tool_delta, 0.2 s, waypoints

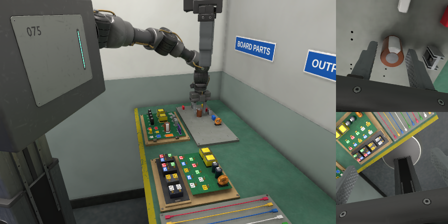R 75 76 440, 0 100 0, -20 0 -98, 110. L 168 528 1145, 0 100 0, 98 0 19, 44. Base. Camera 564, -1 42 91, 100 3 0

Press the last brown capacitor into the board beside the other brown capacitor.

R500500499 L500500501500501499460
